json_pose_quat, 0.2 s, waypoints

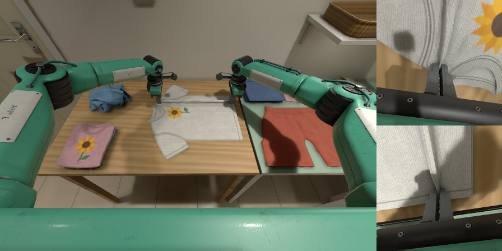R 735 -235 19, 0 0 -100, 100 0 0, 3. L 736 155 19, 0 1 -100, -100 -1 0, 3. Base. Head 0 53. Camera 131 0 603, 60 0 -80, 0 -100 0
{"right": {"position": [0.735, -0.235, 0.019], "rotation": [0.000, 0.707, 0.708, 0.002], "gripper": 0.003}, "left": {"position": [0.736, 0.155, 0.019], "rotation": [0.003, -0.709, 0.705, 0.001], "gripper": 0.003}, "base": [0.000, 0.000, 0.000], "head": [-0.001, 0.921]}

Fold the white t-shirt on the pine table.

{"right": {"position": [0.735, -0.236, 0.051], "gripper": 0.000}, "left": {"position": [0.738, 0.156, 0.050], "gripper": 0.000}, "base": [0.000, 0.000, -0.001], "head": [-0.003, 0.921]}
